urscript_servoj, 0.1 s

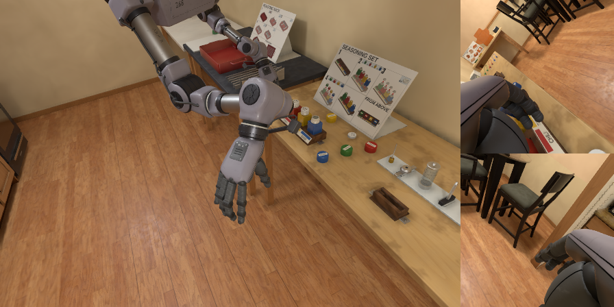R joints 31 5 74 -35 -96 85, 576 -420 323, 13 -4 -99, -2 -100 3, 96, tips 15 -12 123, 26 105 124, 5 106 125, -16 106 122, -40 102 103. L joints -51 21 121 42 -30 -57, 184 288 122, 20 9 -97, -70 71 -8, 58, tips 15 -10 124, 24 -83 125, 5 -83 125, -11 -40 66, -27 -38 59. Torso joints 779. Base. Camera 833 -737 809, -53 55 -64, 79 60 -13
servoj([0.5440, 0.0804, 1.2850, -0.6111, -1.6677, 1.4881]) # right
rq_move(0) # right
set_thumb([0.015, -0.012, 0.123]) # right
set_index([0.026, 0.105, 0.124]) # right
set_middle([0.005, 0.106, 0.125]) # right
set_ring([-0.016, 0.106, 0.122]) # right
set_little([-0.040, 0.102, 0.103]) # right
servoj([-0.8900, 0.3603, 2.1076, 0.7248, -0.5289, -1.0005]) # left
rq_move(101) # left
set_thumb([0.015, -0.010, 0.124]) # left
set_index([0.024, -0.083, 0.125]) # left
set_middle([0.005, -0.083, 0.125]) # left
set_ring([-0.011, -0.040, 0.066]) # left
set_little([-0.027, -0.038, 0.059]) # left
set_torso([0.779])
set_base([0.000, 0.000, 0.0000])

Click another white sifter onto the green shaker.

servoj([0.5441, 0.0803, 1.2842, -0.6124, -1.6670, 1.4885]) # right
servoj([-0.7940, 0.3411, 1.9663, 0.8322, -0.6271, -1.0572]) # left
rq_move(100) # left
set_thumb([0.015, -0.011, 0.124]) # left
set_ring([-0.012, -0.040, 0.065]) # left
